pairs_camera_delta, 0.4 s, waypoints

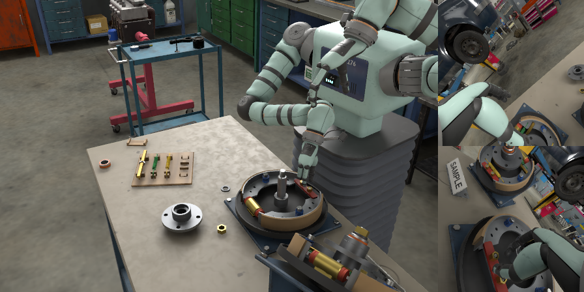R 262 104 1201, 3 86 51, -58 43 -69, 12, tips 21 21 105, 17 55 105, 5 36 62. L 226 -105 817, 3 86 51, 84 -30 45, 81, tips 13 10 103, 18 -89 104, 3 -90 105. Base. Camera 814, -3 -86 -51

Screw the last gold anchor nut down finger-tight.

R: position x=-12 y=-8 z=+19 rotation rx=-0.2 ry=-11.3 rz=-6.9 grip=-1 thumb thumb_x=+0 thumb_y=+0 thumb_z=+0 index index_x=+0 index_y=+1 index_z=+0 middle middle_x=+0 middle_y=+0 middle_z=+0 | L: position x=-1 y=+0 z=+0 rotation rx=-0.1 ry=+0.0 rz=-0.1 | base forward=+0 left=+0 turn_left=+0.0
